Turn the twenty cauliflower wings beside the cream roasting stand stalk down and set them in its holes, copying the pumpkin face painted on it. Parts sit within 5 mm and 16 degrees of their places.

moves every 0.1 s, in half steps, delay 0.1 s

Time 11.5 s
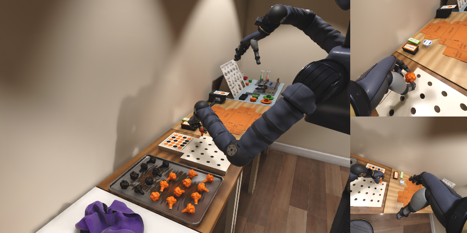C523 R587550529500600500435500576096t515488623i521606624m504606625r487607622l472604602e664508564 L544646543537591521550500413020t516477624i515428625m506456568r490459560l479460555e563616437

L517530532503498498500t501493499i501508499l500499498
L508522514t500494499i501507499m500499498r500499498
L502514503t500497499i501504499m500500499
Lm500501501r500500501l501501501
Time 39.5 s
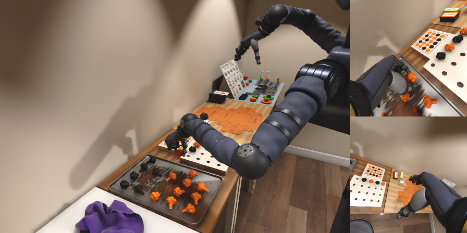C523 R587550529500600500435500576096t515488623i521606624m504606625r487607622l472604602e664508564 L513643486524595517562498422019t515477624i515431625m507456563r490459557l478459551e553594389

L534526576526522464500m500499500r500498499
L528532556515514480500
L519532533
L510524515
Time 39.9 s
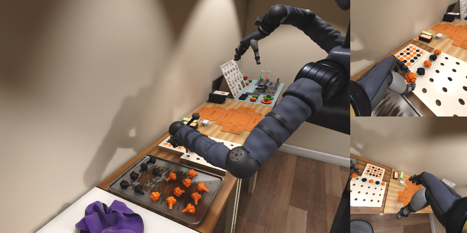C523 R587550529500600500435500576096t515488623i521606624m504606625r487607622l472604602e664508564 L520649501547584527551500414019t515477624i515431625m507455563r490457556l478458551e554603401

L505514504
hold
hold
hold
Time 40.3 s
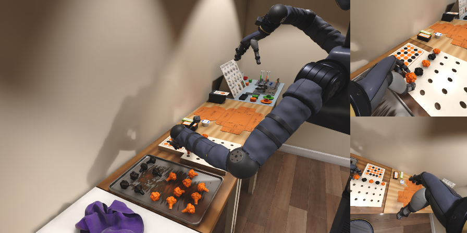C523 R587550529500600500435500576096t515488623i521606624m504606625r487607622l472604602e664508564 L521651502547584527551500414019t515477624i515431625m507455563r490457556l478458551e555604402

L500512500502498499500
L502522499
L502524499503500500500
L500518500
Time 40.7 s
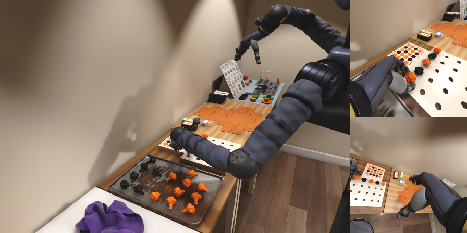C523 R587550529500600500435500576096t515488623i521606624m504606625r487607622l472604602e664508564 L521654502547584529551501414019t515477624i515431625m507455563r490457556l478458551e556606403

L500516500500500500500
L501514502t500494499i500506499
L501510502t500498500i500502500
L500506500t500501500i500499500
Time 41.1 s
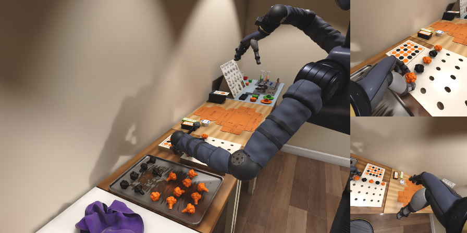C523 R587550529500600500435500576096t515488623i521606624m504606625r487607622l472604602e664508564 L521657502547584529551501414020t515477624i515430625m507455563r490457556l478458551e557607404

Lt500502500i501498500
Lt500503500i500497500
L500500500t500504500i500496500
Lt500505500i500494500m500501505r500502504l500500503
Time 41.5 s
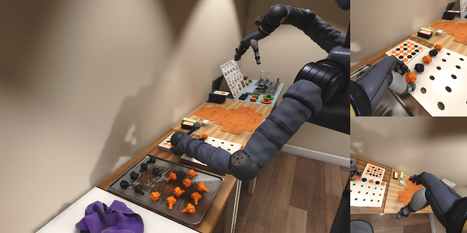C523 R587550529500600500435500576096t515488623i521606624m504606625r487607622l472604602e664508564 L521658502547584529551501414025t515480624i515427625m507455563r490457556l478458551e557607404

Li500495500m500500506r500501504l500501503
Lm500500506r500502507l501502506
L500498500m500500506
L501482494m500501505r500500504l500500503
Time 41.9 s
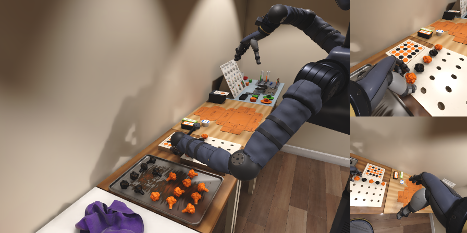C523 R587550529500600500435500576096t515488623i521606624m504606625r487607622l472604602e664508564 L521658502547584529551501414030t515484624i515422625m507455570r490459563l479460557e557607404

L500464486500502500500m500501504r500500502l500500502
L501456460498506501500r500500502l500500502
L503460432498512504500
L505474411498514504500
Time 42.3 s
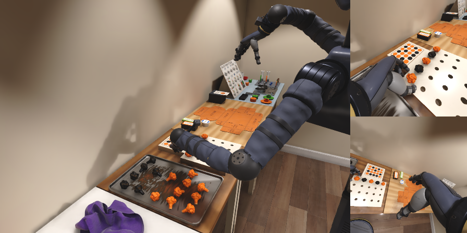C523 R587550529500600500435500576096t515488623i521606624m504606625r487607622l472604602e664508564 L521650494546585526547501412030t515484624i515422625m507456574r490459565l478460559e556602395

L506492398498516504500r500500501
L506510405497514502500
L504518422497512502500l500501500
L502522444
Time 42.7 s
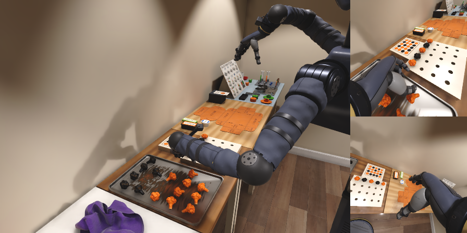C523 R587550528500600500435500576096t515488623i521606624m504606625r487607622l472604602e664508564 L523650475546586520539500408030t515484624i515422625m507456574r490459566l478460559e559595383

L502522464
L502518482
L501512492
L500506497
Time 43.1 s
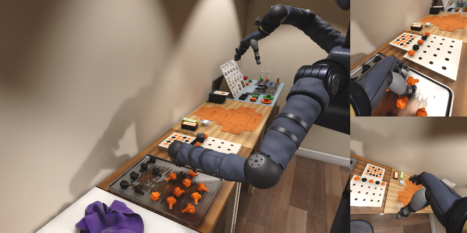C523 R587550529500600500435500576096t515488623i521606624m504606625r487607622l472604602e664508564 L523654468546587519538500407030t515484624i515422625m507456574r490459566l478461559e561596381

hold
hold
L500518500
L498534501498502501500
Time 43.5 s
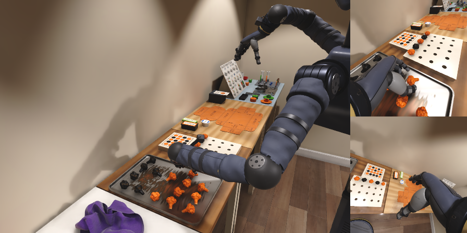C523 R587550529500600500435500576096t515488623i521606624m504606625r487607622l472604602e664508564 L523656468546587519538500407030t515484624i515422625m507456574r490459566l478461559e561596381

L500536503
L500528500t500496500i500504500
L500520500t500488500i500512500
L500510500t500488500
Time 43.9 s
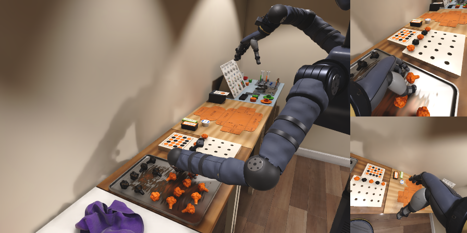C523 R587550529500600500435500576096t515488623i521606624m504606625r487607622l472604602e664508564 L523662468546587518537500407027t515483624i515424625m507456574r490459566l478461559e562600384

Lt500498500i500502500
Lt500496499i500504499m500500499r500500498l501499499
Lt500494498i501507498m500500497r500500497l501499497
hold
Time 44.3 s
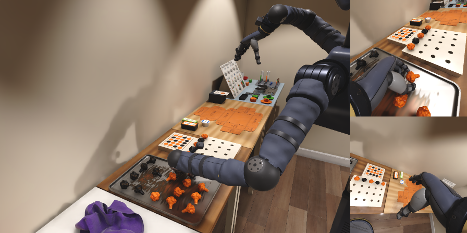C523 R587550529500600500435500576096t515488623i521606624m504606625r487607622l472604602e664508564 L523663468546587518537500407020t515478624i515429625m507456572r490459564l479460557e562600384

L501496502t501491498i501509498m500500497r500500497
L505476507501500502500m500500497r500500497l500500498
L509452516499498506500m500500497l500500498
L523438543493498517500m500500497r500500497l500499498
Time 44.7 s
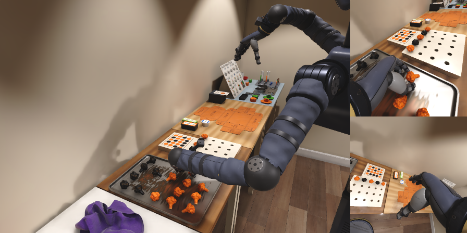C523 R587550529500600500435500576096t515488623i521606624m504606625r487607622l472604602e664508564 L523658470545588518537500407019t515477624i515430625m507456569r490460561l479460555e562598382

L540434570486500532500
L551444589483500542500m500500497r500499497l500499498e455456512
L555458596482500544500e454480539
L556468600483500546500e477536572
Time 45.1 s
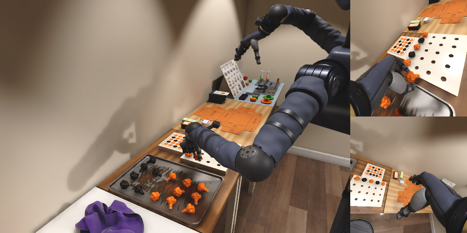C523 R587550529500600500435500576096t515488623i521606624m504606625r487607622l472604602e664508564 L532647487519598506537499407019t515477624i515430625m507456566r490459558l478459553e553590385

L558476606483498549500m500499497r500499498l500499498
L560482612481496553500
L561488618478498555500
L563498624477498558500r499499499
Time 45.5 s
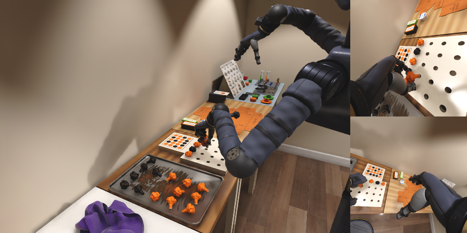C523 R587550528500600500435500576096t515488623i521606624m504606625r487607622l472604602e664508564 L544643510481598491538499408020t515477624i515430625m507455563r490458556l478458551e556609413

L566508625477498558500
L563514614480498551500
L552522595487500536500
L538528571492500520500
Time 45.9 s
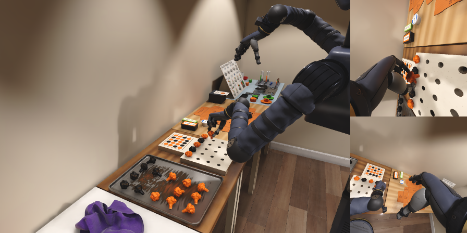C523 R588550529500600500435500576096t515488623i521606624m504606625r487607622l472604602e664508564 L557646536447582477540500408020t515477624i515430625m507455563r490457556l478458551e567616446

L523530547496500508500
L511528526e513498525
L504520512
L501512502
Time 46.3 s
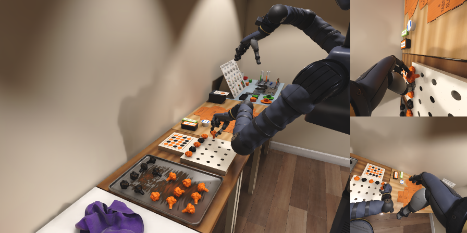C523 R587550529500600500435500576096t515488623i521606624m504606625r487607622l472604602e664508564 L559650542446581476540499408020t515477624i515430625m507455563r490457556l478458551e571616454

L502506499
hold
hold
hold
L499508498498502501500
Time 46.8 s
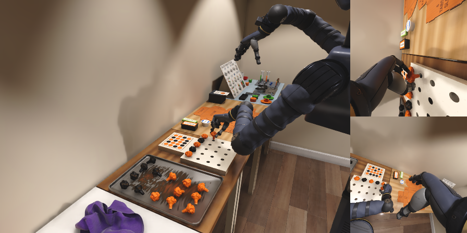C523 R587550529500600500435500576096t515488623i521606624m504606625r487607622l472604602e664508564 L559651541446581476540499408020t515477624i515430625m507455563r490457556l478458551e571617454

L499516498
L500520500498500501500
L500520500
L500516500
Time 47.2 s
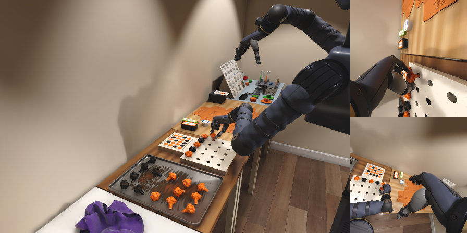C523 R587550529500600500435500576096t515488623i521606624m504606625r487607622l472604602e664508564 L559655541445580476539499408020t515477624i515430625m507455563r490457556l478458551e572617453

L500514500t500494499i501506499
L500510500t500498500i500502500
L500506500t500501500i500499500
L500504500t500502500i500498500
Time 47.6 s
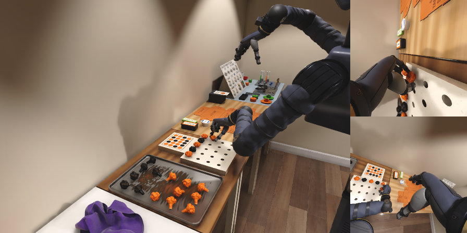C523 R587550529500600500435500576096t515488623i521606624m504606625r487607622l472604602e664508564 L559657541445580476539499408021t515478624i515429625m507455563r490457556l478458551e572618453

Lt500503500i500497500
Lt500504500i500496500
Lt500505500i500495500m500501505r500500503l501502502
Lm500501506r500501504l500501503
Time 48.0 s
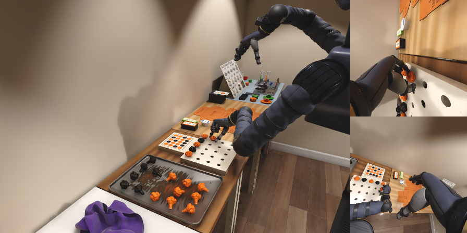C523 R587550529500600500435500576096t515488623i521606624m504606625r487607622l472604602e664508564 L559658541445580476539499408026t515481624i515425625m507455563r490457556l478458551e572618453

L500498500m500500507r500502507l501502506
L497482492i500499500m500500506r500501504l500501504
L491460484m500500505r500499504
L481448462504486492500r500500502l500500502
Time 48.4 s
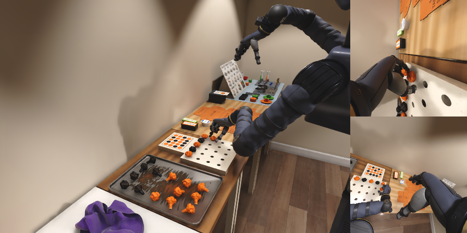C523 R587550529500600500435500576096t515488623i521606624m504606625r487607622l472604602e664508564 L558655540445580476539499408030t515484624i515422625m507456571r490459562l478460556e571617452

L467446435510466483500m499500502r500500502
L454456415514450475500e484506450
L449468406521438471500m500500501r500500501l501500501e491510443
L448478402528432470500r500501501l501500501e502514433
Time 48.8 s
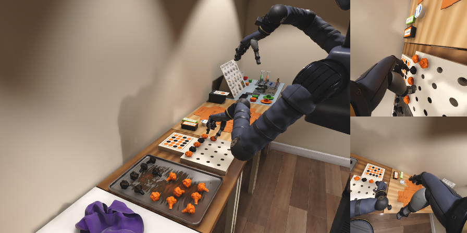C523 R587550529500600500435500576096t515488623i521606624m504606625r487607622l472604602e664508564 L551645526465589471562499422030t515484624i515422625m506456574r490459564l478460558e568618442

L449486399532430475500
L451492395534430479500r500501501l500500501
L450496394537430483500
L451502393539432490500
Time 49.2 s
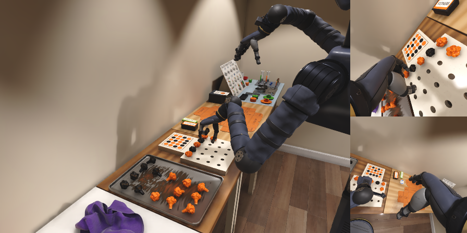C523 R587550529500600500435500576096t515488623i521606624m504606625r487607622l472604602e664508564 L542643504494599485593500463030t515484624i515422625m506456574r490460566l479461559e572622424

L452506394540432494500
L455508395539432500500e557508414
L458512395540432504500e566506419
L458518395539432510500e580506429
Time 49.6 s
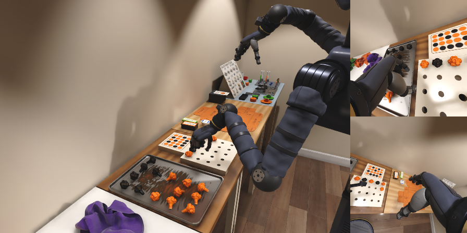C523 R587550529500600500435500576096t515488623i521606624m504606625r487607622l472604602e664508564 L532644483498599514599500513030t515484624i515422625m506456574r490460566l478461560e585624405

L460522394536432513500e589504442
L462524402526448513500e572496449
L463528413514470510500e548488449
L470530433506486505500e527486459
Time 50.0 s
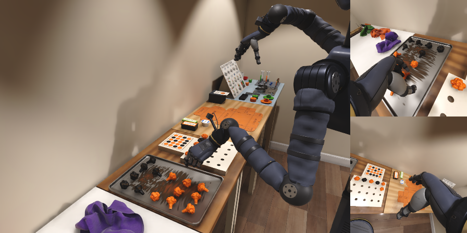C523 R588550529500600500435500576096t515488623i521606624m504606625r487607622l472604602e664508564 L523648461480592533585500553030t515484624i515422625m506456574r490460566l478461560e599623393

L478530455
L487524475
L495514489
L500508497
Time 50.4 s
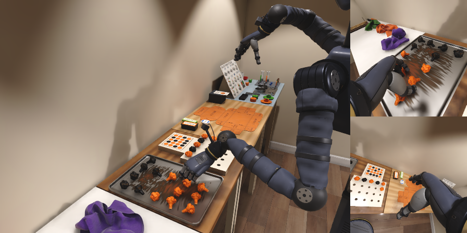C523 R587550529500600500435500576096t515488623i521606624m504606625r487607622l472604602e664508564 L518654452477591534583500556030t515484624i515422625m506456574r490460566l478461560e602622388

hold
hold
hold
L501516502500502500500
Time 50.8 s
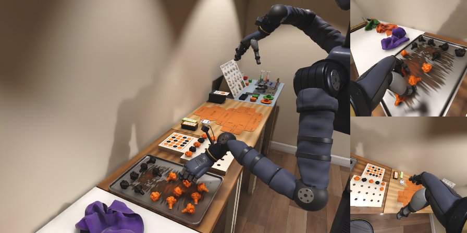C523 R587550529500600500435500576096t515488623i521606624m504606625r487607622l472604602e664508564 L518655452477591534583500556030t515484624i515422625m506456574r490460566l478461560e602622388

L500532503
L501536502500502500500
L501528502t500496500i500504500
L500520500t500488500i500512500
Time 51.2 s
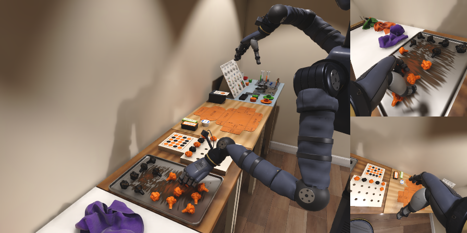C523 R587550529500600500435500576096t515488623i521606624m504606625r487607622l472604602e664508564 L518661453478591534584500554029t515484624i515423625m506456574r490460566l478461560e604622389

L500510500i500512500
Lt500499500i500502500
Lt500497499i501504499m500500499r500500499l501500499
Lt500493498i501507498m500500497r500500497l501500497
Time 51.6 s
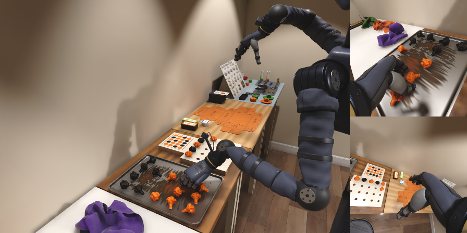C523 R587550529500600500435500576096t515488623i521606624m504606625r487607622l472604602e664508564 L518662453478591534584500554022t515479624i515428626m507456574r490460566l479461559e604622389

hold
L500496500t501491499i501508499m500500497r500500497
L502476506499502498500m500500497r500500497l501500498e488496496
L507454517496506498500m500500497l501500498e477496499
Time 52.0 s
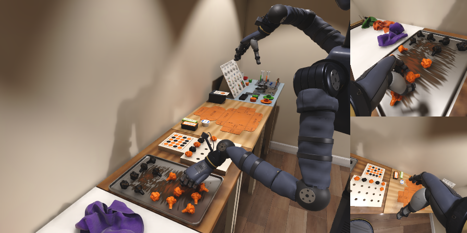C523 R587550529500600500435500576096t515488623i521606624m504606625r487607622l472604602e664508564 L519659454479592534584500554020t515478624i515429626m507456570r490460562l479461556e603622389

L516444540488522494500i501508498m500500497r500500497l500500498e453496503
L522442563476540487500m500500497r500500497l500500498e426492513
L528450578466554487500e406490527
L531460586460562489500m500500497r500499497l500499498e402488542
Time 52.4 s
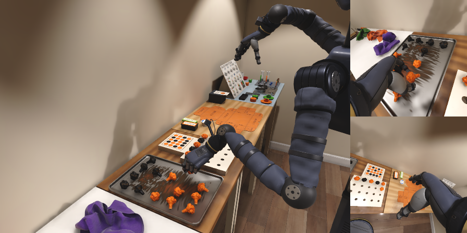C523 R587550529500600500435500576096t515488623i521606624m504606625r487607622l472604602e664508564 L524649465492597522595501530020t515478624i515430625m507456567r490460559l479460554e589620392

L535470591458564493500e407490556
L538476593459564497500m500500497l500499498
L541482593458564503500
L541486593459564507500m500499498r500499499l500499499
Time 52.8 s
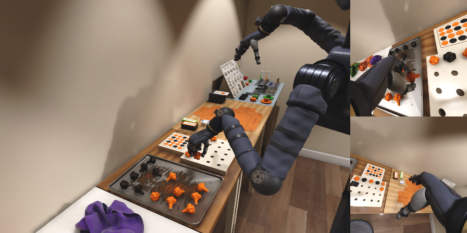C523 R587550529500600500435500576096t515488623i521606624m504606625r487607622l472604602e664508564 L533643486496599488597501477020t515478624i515430625m507456563r490459557l478459551e571619406

L543492592460564513500
L546496593463566517500
L547500591466566521500r499498499
L546504590470564526500
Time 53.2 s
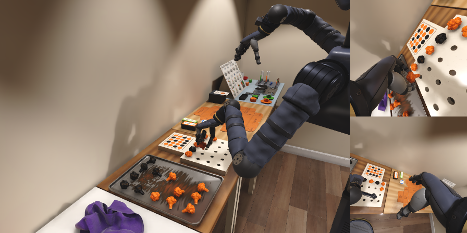C523 R587550529500600500435500576096t515488623i521606624m504606625r487607622l472604602e664508564 L540642503476592469579500438020t515478624i516430625m507455562r490458556l478458551e564617424

L548510589472564530500
L548514586476562532500
L545520581484548526500e501494553
L539526573492532516500
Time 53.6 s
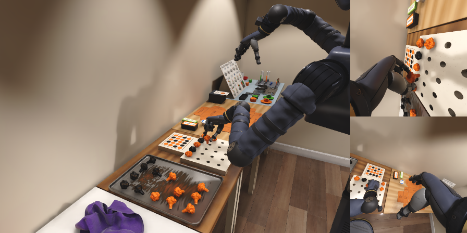C523 R587550529500600500435500576096t515488623i521606624m504606625r487607622l472604602e664508564 L549645521443577471546500411020t515478624i516430625m507455562r490457556l478458551e563616438

L529530555496516508500
L517530535
L507522517
L503512505
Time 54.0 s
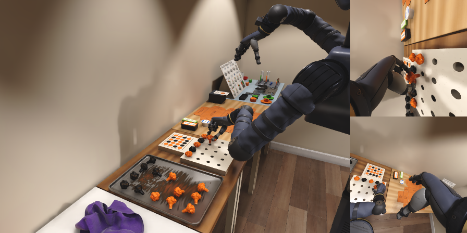C523 R587550529500600500435500576096t515488623i521606624m504606625r487607622l472604602e664508564 L553650530439574473539499408020t515478624i516430625m507455562r490457556l478458551e567617444

L502506499
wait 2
L500500500
L500502500
L500508500498500501500
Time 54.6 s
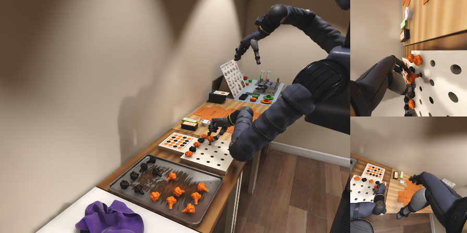C523 R587550529500600500435500576096t515488623i521606624m504606625r487607622l472604602e664508564 L553651530439574473539499408020t515478624i516430625m507455562r490457556l478458551e567617444

L499514498497500502500
L499518498
L500518500
L500516500
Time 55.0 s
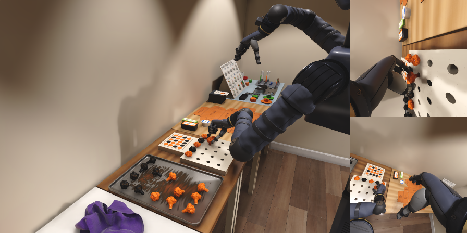C523 R587550529500600500435500576096t515488623i521606624m504606625r487607622l472604602e664508564 L553654530438573472539498408020t515478624i516430625m507455562r490457556l478458551e568618444

L501514502t501493499i500505499
L502512499t500498500i500502500
L502508499t500501500i500499500
Lt500502500i500498500
